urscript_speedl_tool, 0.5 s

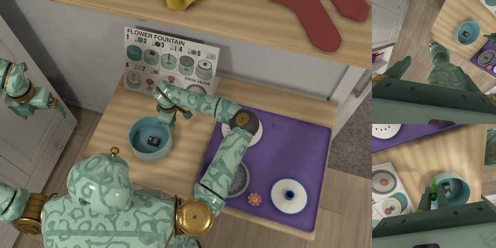R -124 1219 629, 1 100 0, -34 0 -94, 15. L -483 912 504, 1 100 0, 100 -1 -1, 110. Base. Camera 2279, -5 89 45, 100 6 0

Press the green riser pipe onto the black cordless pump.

speedl(in_tool([-0.152, 0.080, 0.076, 0.00, 0.00, 0.00]), a=5) # right
rq_move(253) # right
speedl(in_tool([0.000, -0.001, 0.000, 0.00, 0.00, 0.00]), a=5) # left
rq_move(0) # left
set_base([0.000, 0.000, 0.000])
